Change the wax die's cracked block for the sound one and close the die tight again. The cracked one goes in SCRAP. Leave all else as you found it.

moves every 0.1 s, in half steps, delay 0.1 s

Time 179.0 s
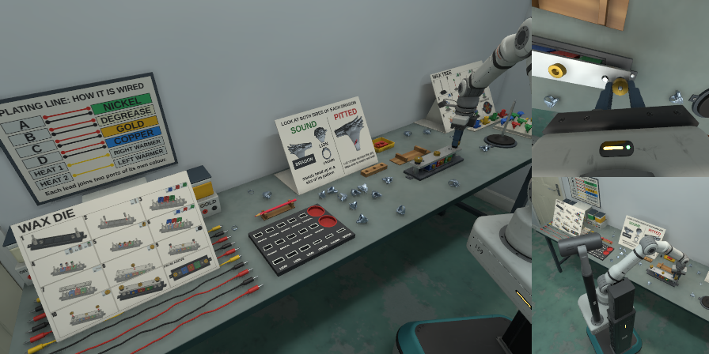C532 R686650528500600499583500556027e673537453

R500500500502622499500
R500500500502620499500
R500500500502620499500
R500500500502620499500
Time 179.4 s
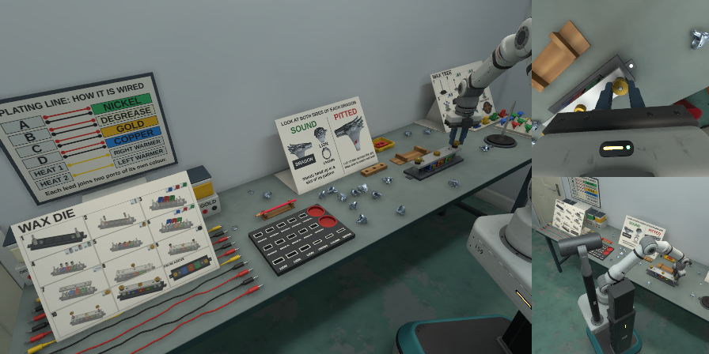C532 R686650528500600499597500474027e673537453

R500500500502622499500
R500500500502622499500
R500500500503620501500
R500500500503620501500
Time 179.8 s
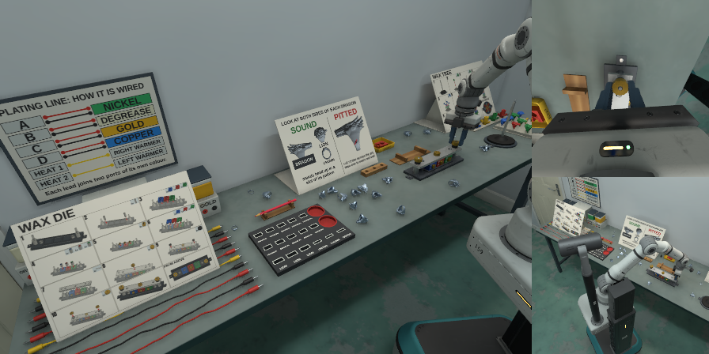C532 R686651528500600499543499410027e673537453

R500500500503622501500
R500500500501622502500
R500500500503620501500
R500500500502620499500
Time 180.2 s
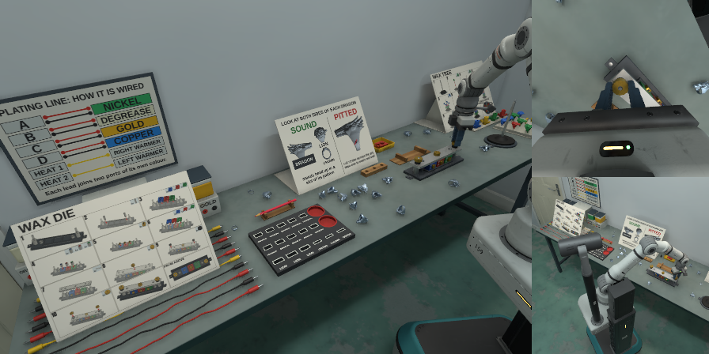C532 R686651528500600499460500408027e673538453

R500500500502622499500
R500500500502622499500
R500500500502612499500
R500500500502572499500
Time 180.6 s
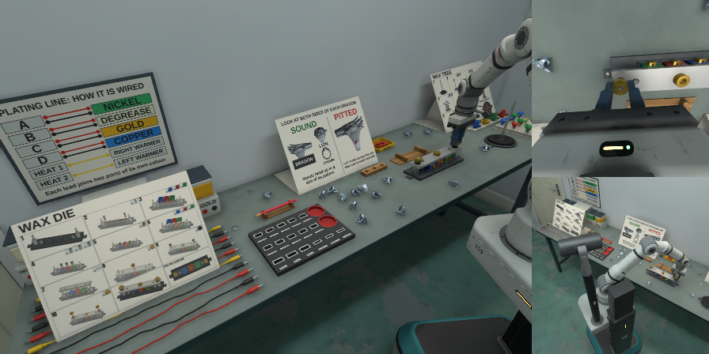C532 R686651528500600499405500470027e673538454

R500500500502530499500
hold
hold
R500500500500500500510
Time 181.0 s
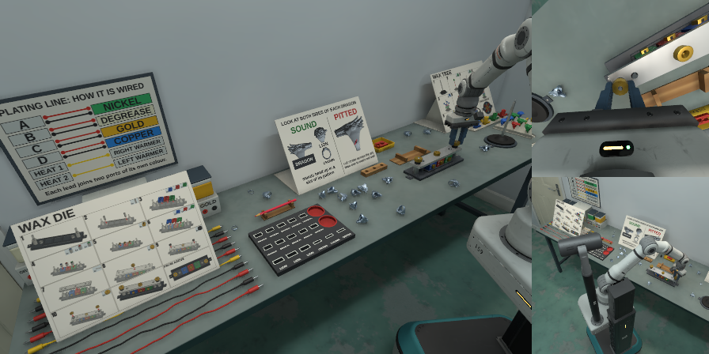C532 R686651528500600500400500492027e673538453

R500500500500500500508
hold
hold
R500500500502492499500
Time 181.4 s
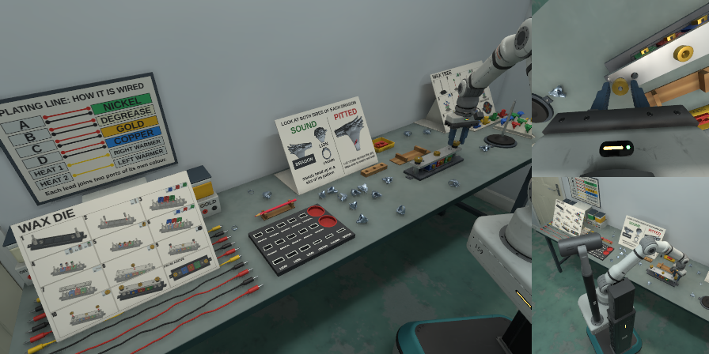C532 R686651528500600499400500492035e673538454

R500500500500452500500
R499500498500410500500
R500500500500386500500
R500500500500382500500
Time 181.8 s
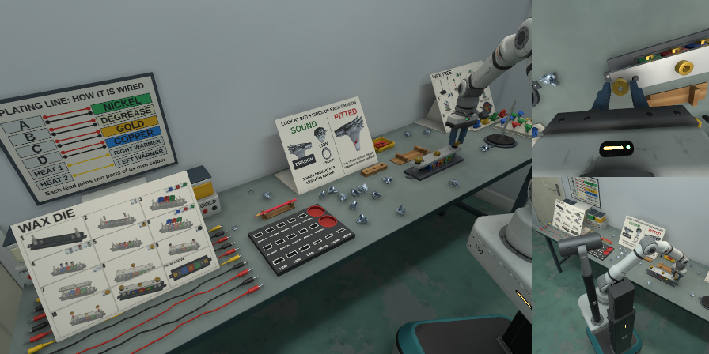C532 R686651528500600500412500452035e673537453

R500498500499380498500
R500500500499380498500
R500500500500380500500
R500500500498382501500
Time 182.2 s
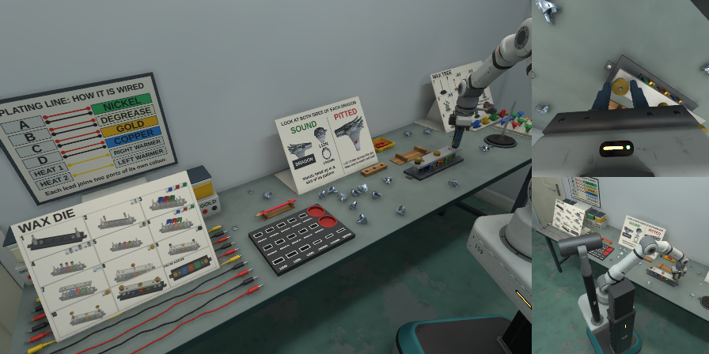C532 R686651528501600500478500402035e673537453

R500500500500382500500
R500500500500382500500
R499498498499380498500
R500498500499380498500
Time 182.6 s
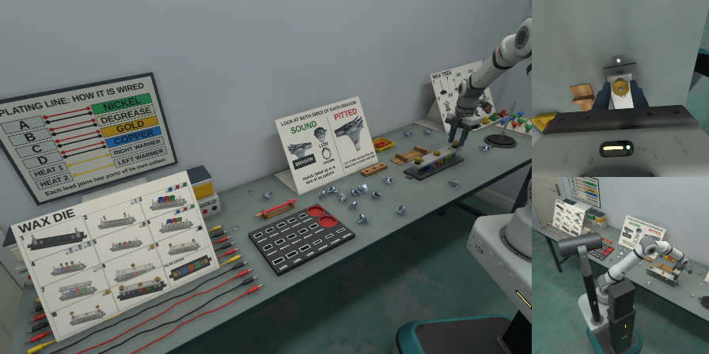C532 R687651528500600500558500419035e673537453

R500500500500380500500
R500500500500382500500
R500500500499382498500
R498500501499380498500
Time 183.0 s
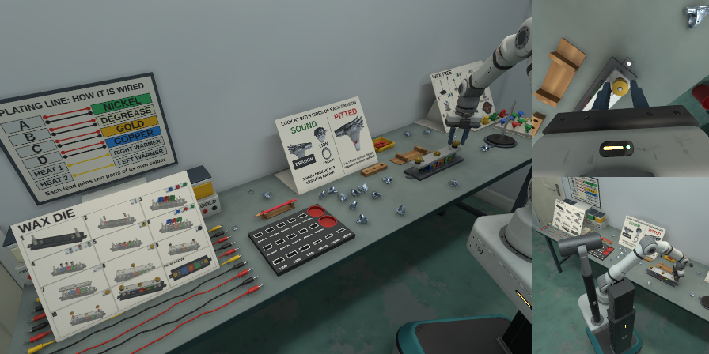C532 R687651528500600500599500490035e673537453

R500500500499380498500
R502500499500382500500
R500498500500382500500
R500500500499380498500
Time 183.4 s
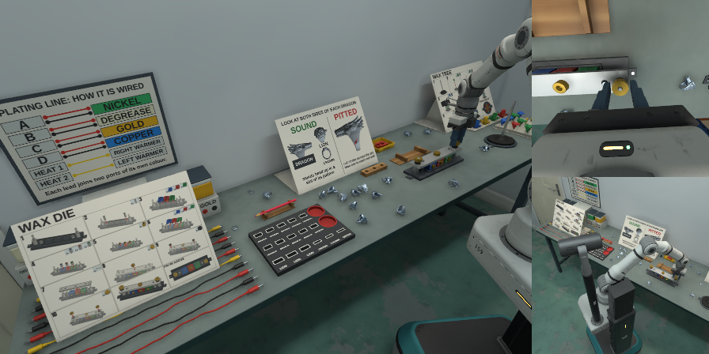C532 R687651528500600500574500567035e673537453

R500500500499380498500
R499500498499380498500
R500500500500382500500
R500500500500382500500
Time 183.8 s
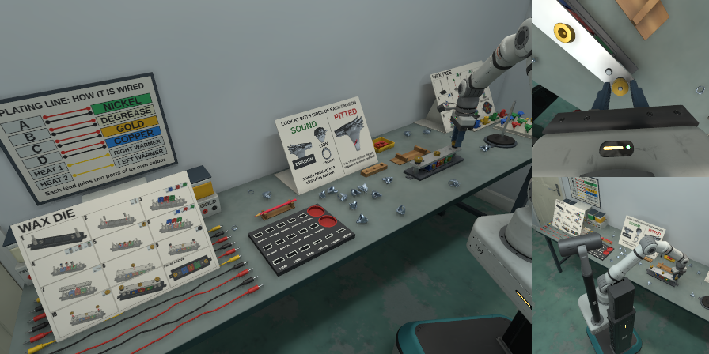C532 R686651528500600500498500600035e673537453

R500500500500380500500
R500498500499388498500
R500498500500428500500
R500500500500472500483
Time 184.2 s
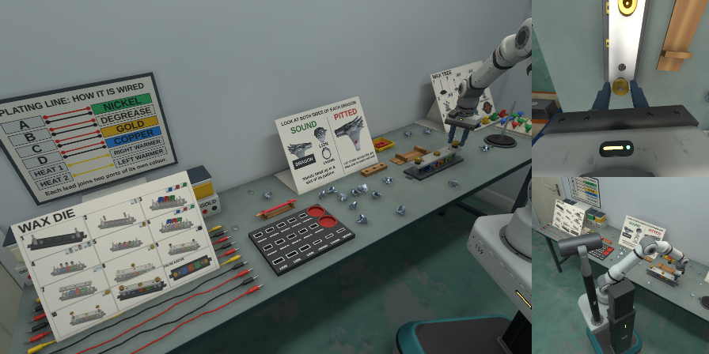C532 R686651528500600500427500568035e673537453

R500500500
R498500501500500500500
hold
R500500500500508500500
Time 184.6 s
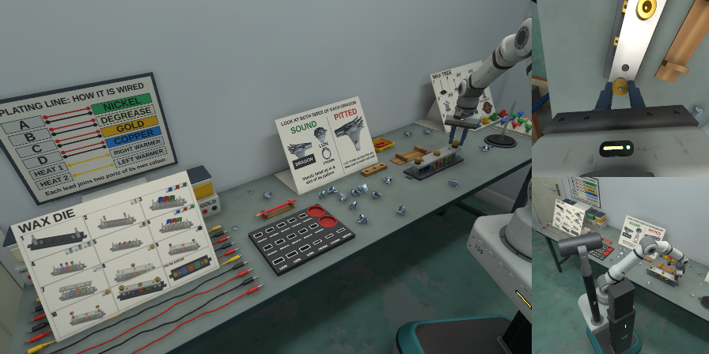C532 R686651528500600500423500564027e673537453

R500500500500544500500
R500500500500584500500
R500500500500606500500
R500500500500610500500
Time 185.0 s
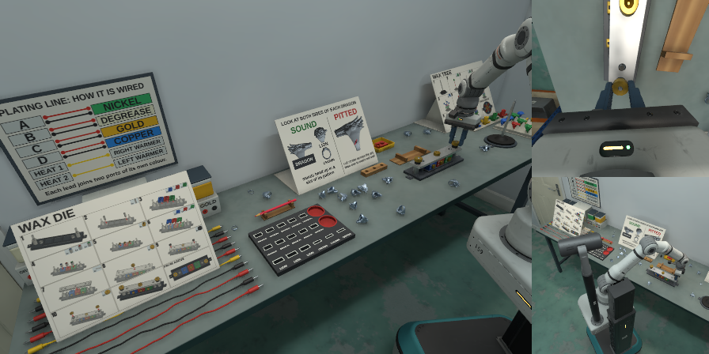C532 R686651528500600500454500589027e673538453

R500500500501610502500
R500500500501610502500
R500500500501610502500
R500500500503610501500
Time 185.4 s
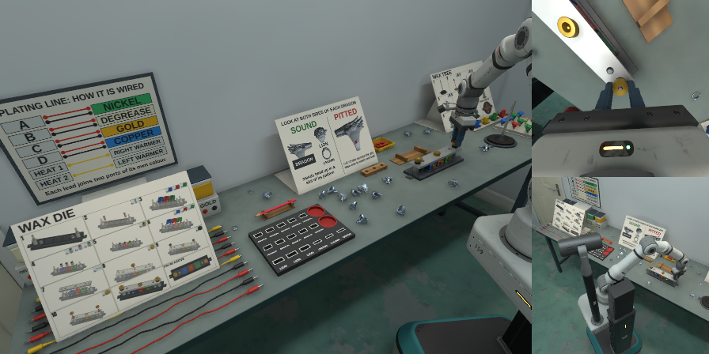C532 R686651528500600499530500595027e673538454

R500500500503612501500
R500500500502612499500
R500500500500610500500
R500500500500610500500
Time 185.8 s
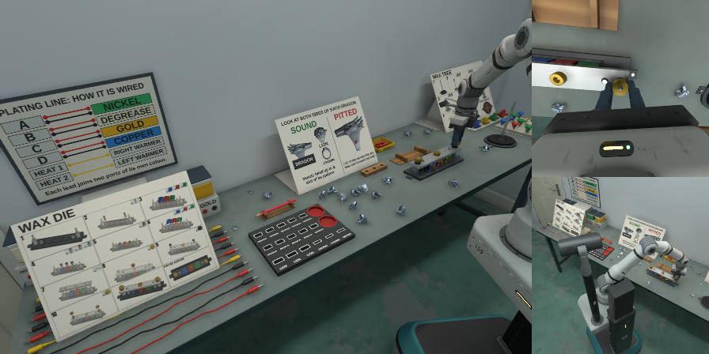C532 R686651528500600500589500546027e673538454

R500500500502610499500
R500500500502612499500
R500500500503612501500
R500500500503606501500
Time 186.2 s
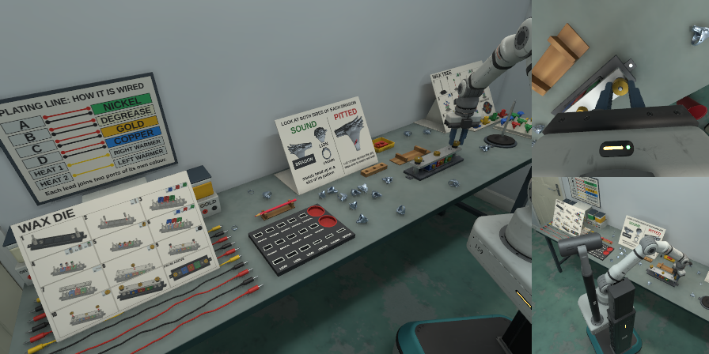C532 R686651528500600500595500470027e673538453

R500500500500586500500
R500500500500566500500
R500500500500554500500
R500500500500552500500
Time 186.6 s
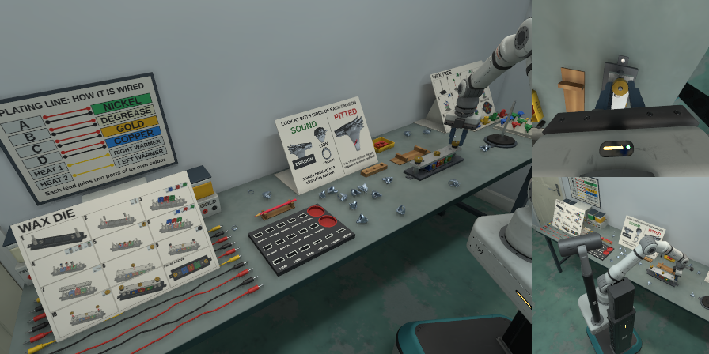C532 R686651528500600500564500423027e673538453

R500500500500550500500
R500500500501550502500
R500500500501550502500
R500500500500552500500
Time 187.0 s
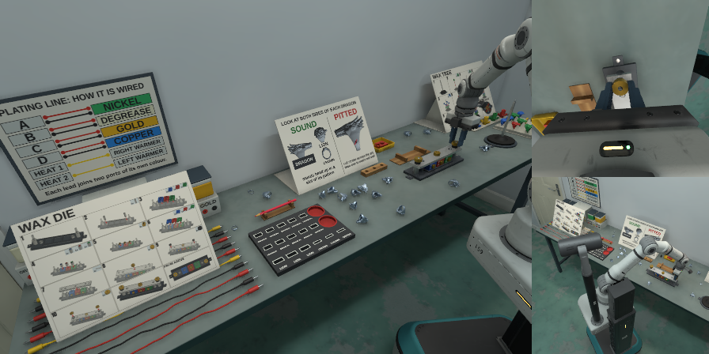C532 R686651528500600500532499405027e673538454

R500500500500552500500
R500500500502552499500
R500500500502552499500
R500500500501550502500
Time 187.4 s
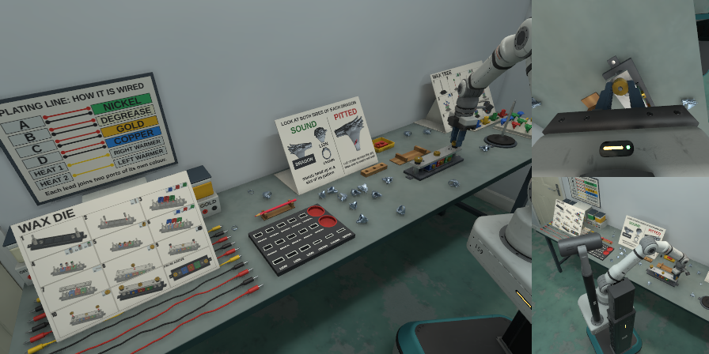C532 R686651528501600500497500400027e673538454

R500500500501538502500
R500500500500488500500
hold
hold
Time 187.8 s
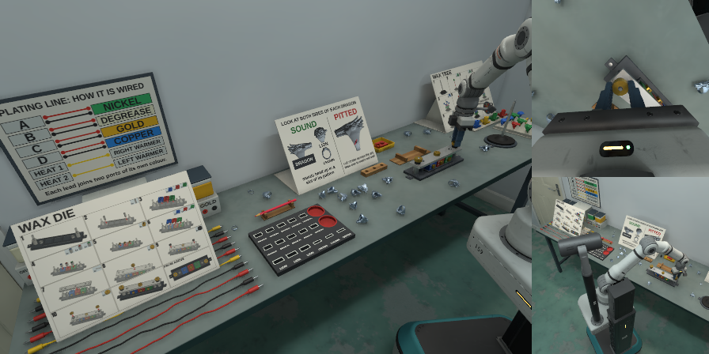C532 R686651528500600500487500401027e673538454

hold
hold
R500500500499496498510
R500500500499496498508
hold
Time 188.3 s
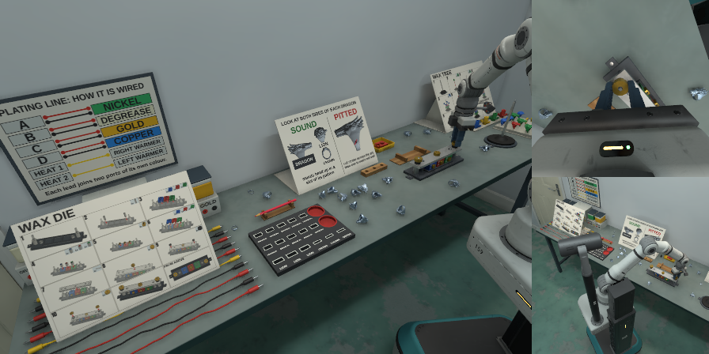C532 R686651528501600499489500401029e673538454

R500500500500498500500
R500492500
R500474500
R495454496500486500500
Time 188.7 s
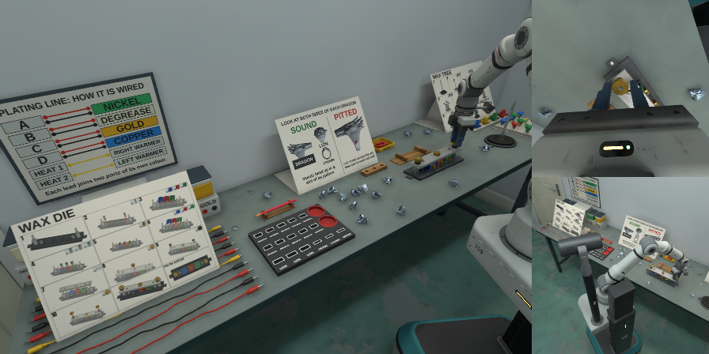C532 R686649528501600499490499401035e673537453

R484440483500454500500
R475436470500422500540
R469440462500400500540
R467450459498392501540
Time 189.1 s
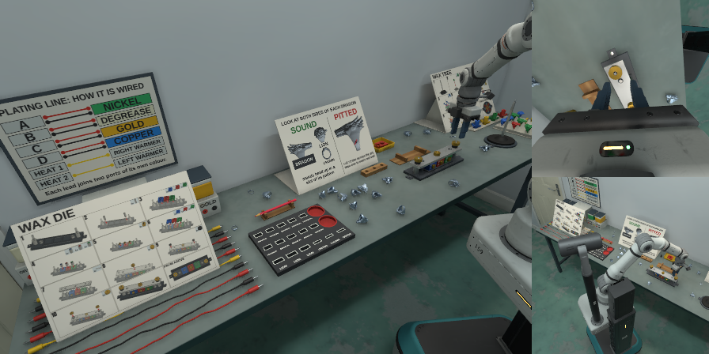C532 R682637523501600500537500407043e670529444

R465458460497388499540
R465462460497388499540
R465464460498388501540
R465464460498388501540
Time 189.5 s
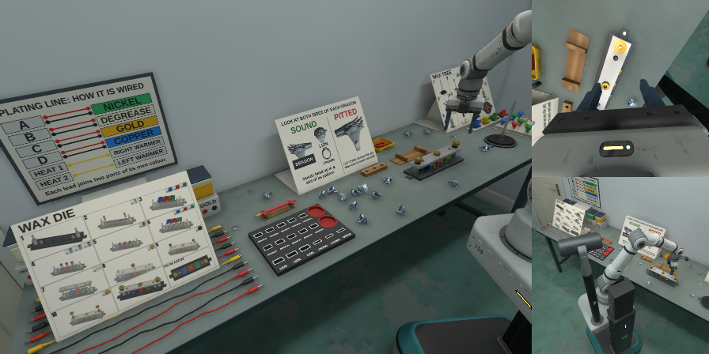C532 R675628514500600500592500461079e666522435

R465464460500388500500
R467468459499390498500
R469480462497396499500
R475492470497416499500
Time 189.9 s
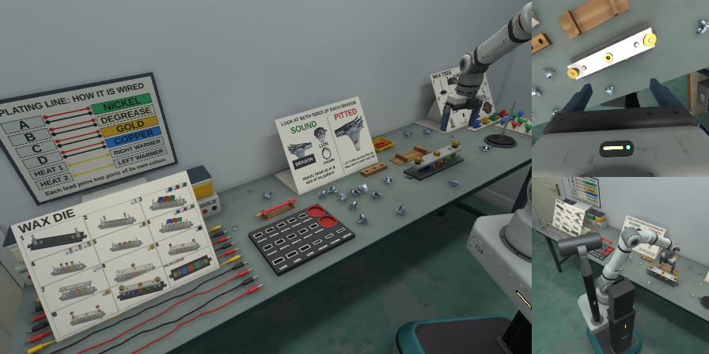C532 R669622506501600500593499537110e663517425

R485498485500454500500
hold
hold
R503500501498500501500
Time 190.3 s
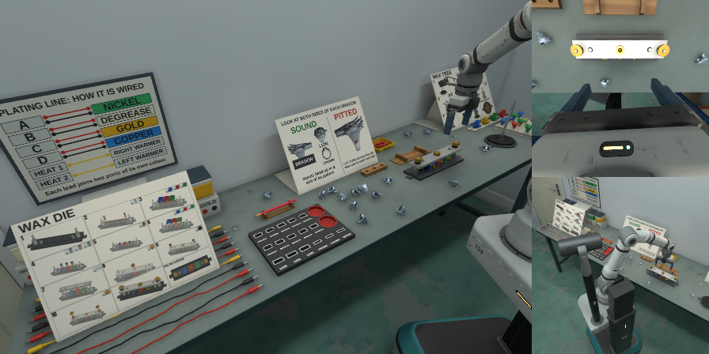C532 R667622504501600500583499555110e662516423

hold
R500498500
hold
hold
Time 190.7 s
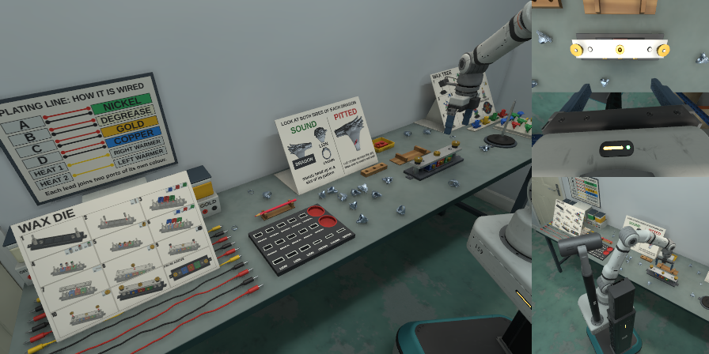C532 R667622504500600499583500555110e662516424

hold
hold
hold
hold
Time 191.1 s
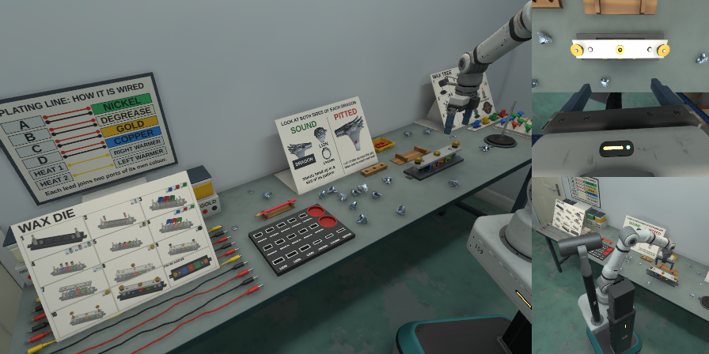C532 R667622504500600499583500555110e662516424

hold
hold
hold
hold
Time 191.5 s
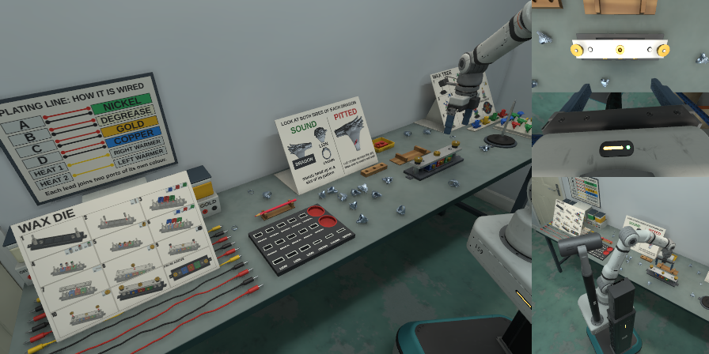C532 R667622504500600499583500555110e662516424

done
